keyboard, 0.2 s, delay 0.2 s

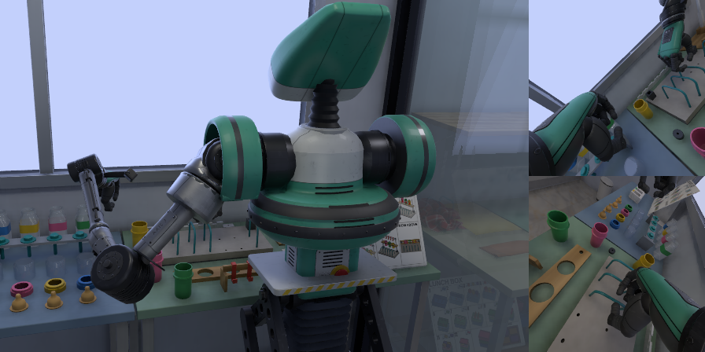R -134 625 1452, 18 98 -4, -93 16 -33, 7, tips 17 31 106, 18 63 108, 7 44 74, -10 40 66, -22 39 59. L -382 530 1307, 0 95 31, 0 31 -95, 6, tips 18 -32 106, 18 -63 108, 7 -43 74, -10 -40 66, -21 -39 60. Base. Camera 724, 2 31 95, 100 -6 0

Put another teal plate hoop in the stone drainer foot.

R> d40 r5 w19 i1 z3
